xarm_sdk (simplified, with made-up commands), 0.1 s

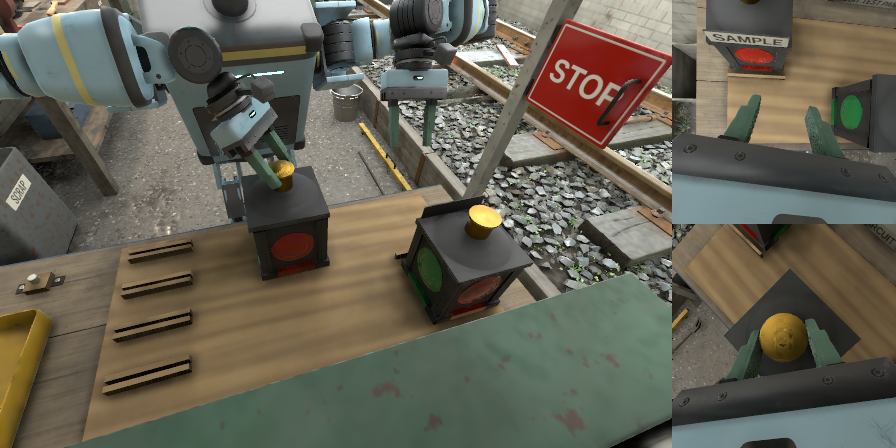R 437 10 236, 31 43 -85, 81 -58 0, 51. L 449 265 261, 49 -11 -87, -22 -98 0, 55. Base. Camera 883 -55 578, -63 25 -73, 34 94 3
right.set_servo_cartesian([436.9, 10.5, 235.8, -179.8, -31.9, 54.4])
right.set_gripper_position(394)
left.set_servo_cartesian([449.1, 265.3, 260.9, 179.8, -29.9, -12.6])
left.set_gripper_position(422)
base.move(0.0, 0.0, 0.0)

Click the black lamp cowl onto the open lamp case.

right.set_servo_cartesian([436.3, 11.9, 230.7, -179.9, -32.0, 54.4])
right.set_gripper_position(317)
left.set_servo_cartesian([448.9, 265.1, 261.0, 179.8, -29.9, -12.6])
base.move(0.0, 0.1, 0.0)
